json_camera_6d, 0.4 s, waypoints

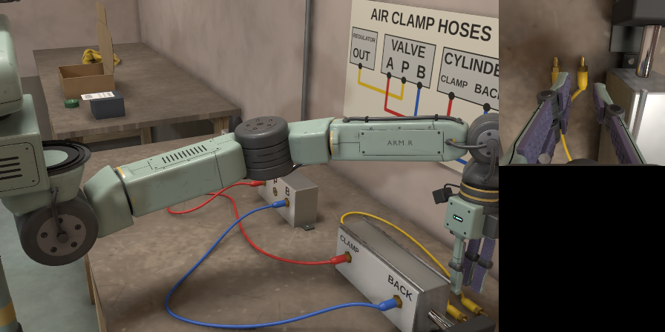R 358 190 819, -3 95 32, -90 11 -42, 26. Base. Camera 579, 0 -92 -40
{"arm": {"position": [0.358, 0.190, 0.819], "rotation": [0.438, 0.301, -0.847, -0.898, 0.112, -0.425], "gripper": 0.026}, "base": [0.000, 0.000, 0.000]}

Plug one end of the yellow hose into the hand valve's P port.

{"arm": {"position": [0.353, 0.237, 0.845], "rotation": [0.438, 0.300, -0.848, -0.898, 0.114, -0.424], "gripper": 0.026}, "base": [0.000, 0.000, 0.000]}
